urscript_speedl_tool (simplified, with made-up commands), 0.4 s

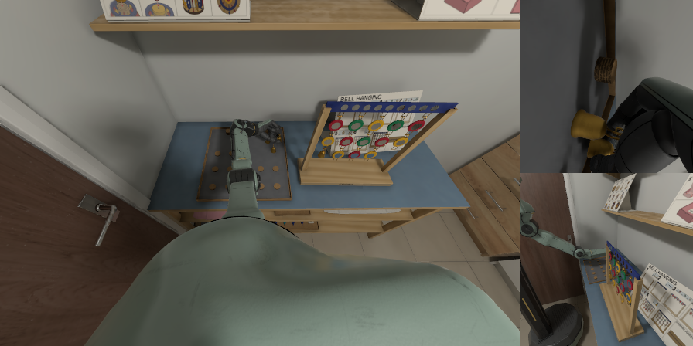R 105 718 694, 81 54 -21, 25 0 97, 8, tips 19 36 148, 21 74 150, 8 53 86, -13 48 76. Base. Camera 1549, 0 84 54, 100 0 0

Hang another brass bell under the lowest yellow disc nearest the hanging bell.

speedl(in_tool([-0.131, -0.027, -0.118, -0.10, -0.09, -0.11]), a=5)
rq_move(255)
set_thumb([0.001, 0.004, 0.000])
set_index([-0.001, -0.002, 0.002])
set_middle([0.000, 0.001, -0.015])
set_ring([0.000, 0.003, -0.012])
set_base([0.000, 0.000, 0.000])
